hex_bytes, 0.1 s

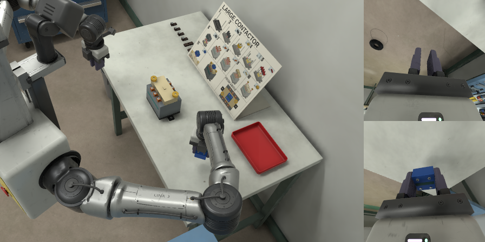R 173 1091 672, 1 100 0, 96 -1 -29, 41. L -235 1013 989, 0 100 0, 74 0 -67, 18. Base. Camera 1188, 7 81 59, 100 -9 0

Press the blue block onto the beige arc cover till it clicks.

8CC70F7918188008C2A96800800800800800800CF5800800800
